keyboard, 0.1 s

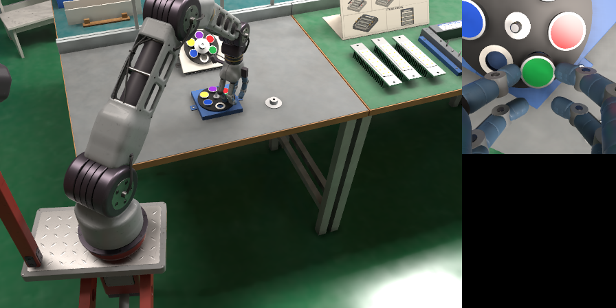R 21 1036 1278, 1 100 0, 55 0 83, 30, tips 18 -23 146, 18 22 147, -18 20 146, -18 -19 145. Base. Camera 1084, 1 72 70, 100 -1 0

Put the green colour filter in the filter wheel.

> d1 f1 s1 x15 thumb 0 3 0 index 0 -3 0 middle 0 -4 0 ring 0 4 -1
